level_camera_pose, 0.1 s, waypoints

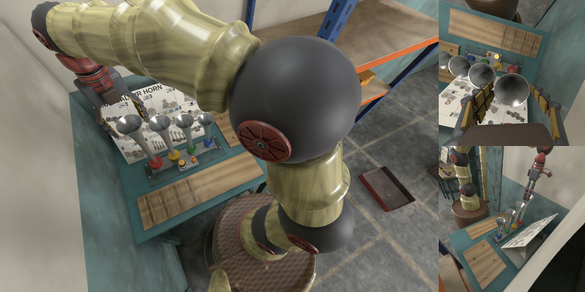R -281 452 347, 0 100 0, -72 0 -69, 88. Camera 783, 0 86 51, 100 0 0
R430613337500600500428500431088

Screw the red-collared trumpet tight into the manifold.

R430613337500600500428500431075
